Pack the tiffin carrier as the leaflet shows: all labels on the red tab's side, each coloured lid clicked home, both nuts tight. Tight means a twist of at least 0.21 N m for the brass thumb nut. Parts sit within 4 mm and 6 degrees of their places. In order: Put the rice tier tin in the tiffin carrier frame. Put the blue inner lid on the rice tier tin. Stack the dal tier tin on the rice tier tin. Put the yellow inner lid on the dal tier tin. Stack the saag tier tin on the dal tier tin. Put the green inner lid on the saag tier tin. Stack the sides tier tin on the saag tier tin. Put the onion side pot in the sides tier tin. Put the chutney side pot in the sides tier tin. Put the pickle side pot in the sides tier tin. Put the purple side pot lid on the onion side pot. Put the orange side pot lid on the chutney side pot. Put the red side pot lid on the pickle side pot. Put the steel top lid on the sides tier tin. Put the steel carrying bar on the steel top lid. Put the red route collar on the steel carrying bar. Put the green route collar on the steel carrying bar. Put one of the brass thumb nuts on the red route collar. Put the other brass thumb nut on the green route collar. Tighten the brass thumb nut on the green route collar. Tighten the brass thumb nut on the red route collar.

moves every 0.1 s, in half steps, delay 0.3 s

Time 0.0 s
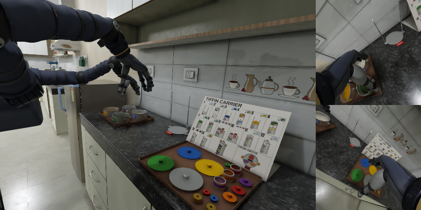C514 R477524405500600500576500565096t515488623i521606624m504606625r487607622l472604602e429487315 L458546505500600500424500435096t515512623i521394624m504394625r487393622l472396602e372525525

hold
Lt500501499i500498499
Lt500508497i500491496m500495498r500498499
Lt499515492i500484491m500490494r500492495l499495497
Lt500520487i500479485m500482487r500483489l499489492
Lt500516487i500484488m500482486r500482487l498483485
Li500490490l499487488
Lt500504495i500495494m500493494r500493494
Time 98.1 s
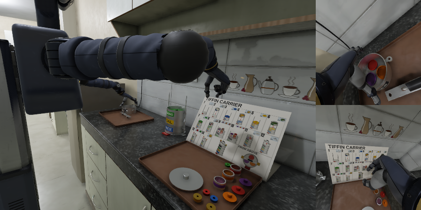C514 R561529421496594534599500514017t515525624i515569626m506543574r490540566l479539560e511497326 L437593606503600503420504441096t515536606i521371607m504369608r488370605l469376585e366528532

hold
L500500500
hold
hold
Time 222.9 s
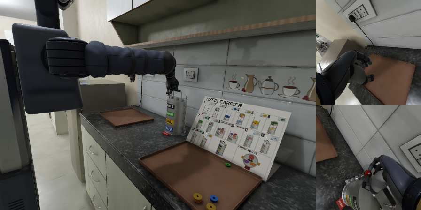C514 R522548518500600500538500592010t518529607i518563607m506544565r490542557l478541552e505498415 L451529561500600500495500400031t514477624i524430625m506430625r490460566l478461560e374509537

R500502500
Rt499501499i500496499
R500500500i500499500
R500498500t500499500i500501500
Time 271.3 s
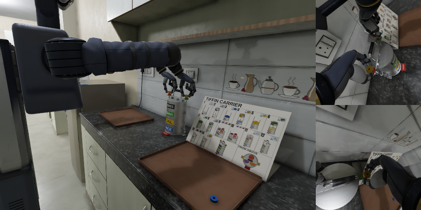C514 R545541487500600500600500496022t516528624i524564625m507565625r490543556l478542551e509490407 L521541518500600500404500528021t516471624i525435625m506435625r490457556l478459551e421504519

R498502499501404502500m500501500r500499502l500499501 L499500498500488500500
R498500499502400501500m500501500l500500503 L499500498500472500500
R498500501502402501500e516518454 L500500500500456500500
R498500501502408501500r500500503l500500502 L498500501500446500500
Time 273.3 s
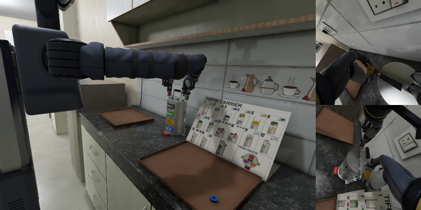C514 R545541487500600500484500599028t515525624i524568625m507568625r490541565l478540558e516500394 L521541518500600500496500400027t515474624i524432625m506432625r490459563l478461557e439497498

R500498500500502500500t500504500m500495500 L500500500500514500500t500499500i500505500m500505500
R498498501500504500500t500499500m500499500 L500500500500532500500t501496499i500501499m500501499
R498500501499508498500t500507498i499498499m500496498r500500499l500500499 L499500498500550500500t501488497i499504499m500503498r500499498l500500498
R498500501500512500500t501515496i499495499m499493497r500500497l501500497 L498500499500574500500t502481494i499507497m500506497r500500497e443502570
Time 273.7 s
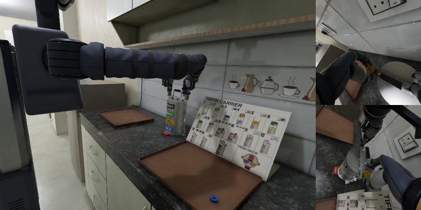C514 R545541487500600500484500599023t515528624i524566625m507565626r490540566l479539560e516500394 L521541518500600500493500400023t515473624i524435625m506435625r490460565l479461559e439497499

R500498500500514500500t502521494i499493498m499491496 L498500501498594501500t501481494i499508497l501500497
R498498501500518500500t503519494i499493498r500500497l501501497 L498500501498602501500i499510497m499508497r500500497
R499500502500526500500t503519494i499491497m500490496r500500497l501500497 L498500501498602499500r500500497l501499498
R498498501500542500500r500500497l500500498 L499500502499598498500t500483495r500500497l500500498e451514539
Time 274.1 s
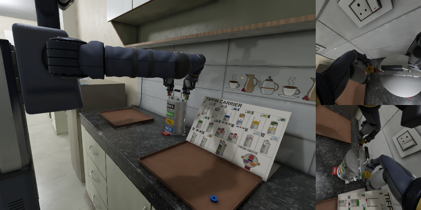C514 R545541487500600500491500600020t514529624i524565625m506564625r490540564l479539558e517500392 L521541518500600501451500413020t516470624i524435625m506436625r490460563l479461557e431498509

R498498501500558500500r500500497l500500498 L499498502499594498500r500500497l500500498e467506524
R498498499500570500500i498492498r500500497l500500498 L499498502499580498500
R496500499500578500500e500482494 L501500502498564499500r500499497l500499498
R496500499500586500500r500501498l500501498 L501498502498552501500
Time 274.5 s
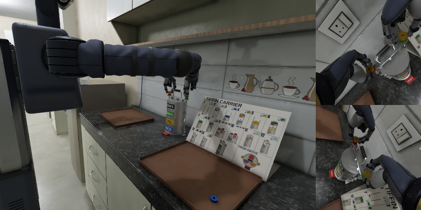C514 R545541487500600500516500599019t514530624i524564625m506564625r490540561l479539555e518498388 L521541518500600501405500467019t516469624i525435625m505436624r491460560l479461555e419501520

R496500501500596500500 L501498502500544500500
R499500502498602501500 L501500502499534498500m501508497r499499499l500499499e512498492
R499498502498604499500t503517495r499501499l500501499 L501500502499522498500
R499498502498598499500 L501498502500512500500t499484495i498508498m501506498r499499499l500499499
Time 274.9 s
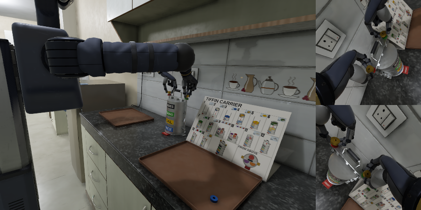C514 R545541486499600500568500574019t515530624i524565625m506564625r491540558l479540552e518494387 L521541518500600500401500513019t516470624i525436625m505437624r491459557l479460552e419503521

R501498502499582498500 Lt498489497i498506499m500504499r500498499l500499499
R501498502500558500500m499491497r500502499l500501500 L500498500500504500500t498487496i498508498m500505498
R500498500498528501500i499492498 Lt498485495m500506497
R500498500498508501500t503517495i499493498m500492497 L500500500t499486496
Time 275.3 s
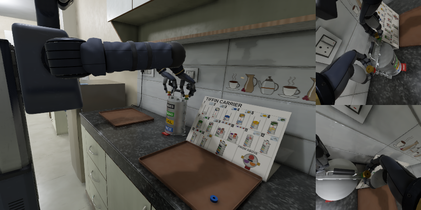C514 R545541487500600500599500511020t515530624i523565625m506564625r490541557l478541551e513491401 L521541518500600500404500527019t516470624i524435625m506436625r490458556l478459551e421503519

Rt503516495 Lt499489497i498507498m500505498
Rm500493497 Lt498490497m500504499
R500498500500498500500t501510498i500496499m500496499 Lt499494498i499504499m500503499
R500498500500490500500t500502500i500499500m500499500 L501500502500498500500t500499500i500501500m500501500
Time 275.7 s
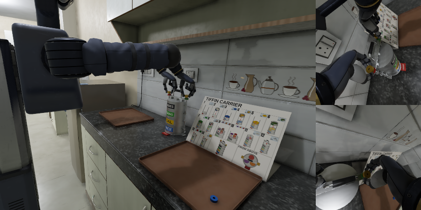C514 R545541487500600500600500492020t515530624i523564625m506563625r490543556l478542551e509491408 L521541518500600500404500528019t515470624i524435625m506436625r490457556l478458551e421503519

R500500500500476500500t500499500i500501500m500501500 Lt500501500i501499500m500499500
R500500500500456500500t500498500i500503500m500502500 L499500502500496500500t500502500i500497500m500497500
R498500501501436502500t500498500i500503500m500503500e527496442
R498500499501416502500 L499500498500494500500
R498500499500404500500i499500500 L499498498500486500500
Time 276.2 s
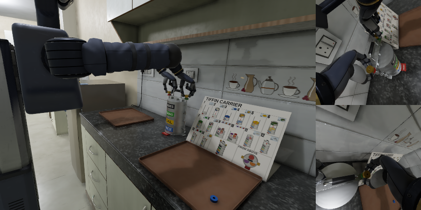C514 R545541487500600500600500501022t515528625i524565625m506564626r490543556l478542551e511491406 L521541518500600500404500528022t516472624i524434626m506435625r490457556l478458551e421503519

R499502496500402500500i500499500m500501500 L499498498500472500500t500501500r500501502l500501501
R501500498501406502500t500499500r500498502l500499501 L500500500500458500500m500499500r500502504l500502504
R502500499501410502500r500498503l500500503e507520473 L498500501500446500500t500501500r500503505l501503504
R501500502502414501500 L498500499500436500500t500501500r500501506l501501505
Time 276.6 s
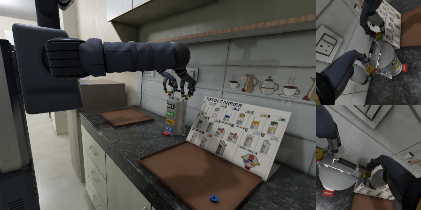C514 R545541487500600499583500555027t515526625i524568625m506567626r490543556l478542551e516493392 L521541518500600500402500522026t515473624i524432625m506433625r490457556l478458551e420503520

R501500502502418499500i500501500r500500502l500500501 L498500499500422500500e507494494
R500500500502426499500r500500502l501498503 L499500498500408500500r500500504l500500503
R500502500500450500500 L501500498498400501500
R500502500500472500500r500500502l501499503 L501500498500398500500l500500502
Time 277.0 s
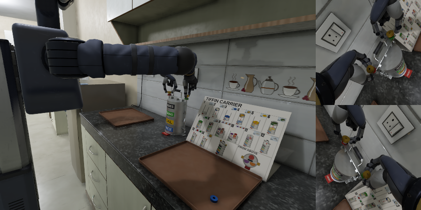C514 R545541487500600499532501595027t515525625i524567625m506568626r490541559l478542553e518497387 L521541518500600500401500484027t515474624i524432625m506432625r490460561l479461555e417501522

R500500500500482500500r500500502 L501500498501398502500r500500501
R500498500500486500500r500500502l500500502e494502510 L501498498501400502500e571480422
R500500500500488500500r500500502 L502498499501416502500
R499500498500492500500r500500502 L500500500501436502500
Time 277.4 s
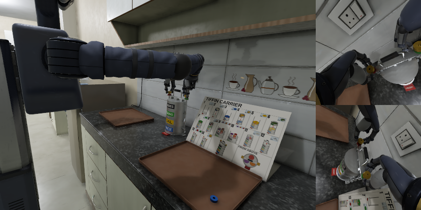C514 R545541487500600500493500600028t515525625i524568625m506568626r490541561l479540556e517501392 L521541518500600500435500424027t515474624i524432625m506432625r490460565l478461558e425499516

R500500500500496500500r500500502l500500501 L498502499500464500500
Rr500500502
hold
Rl501499501 L498500501501500502500
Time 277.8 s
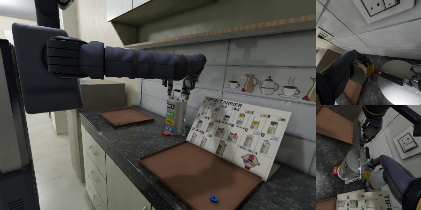C514 R545541487500600500484500599028t515525625i524568625m506568626r490541564l478540558e516501394 L521541518500600500490500400028t515475624i524432625m506432625r490460566l478460559e438497500

L500500500
hold
Rt500506500i500496500m500495500 Lt500497500i500505500m500503500
Ri500495500 L498500501500506500500t500496500m500504500
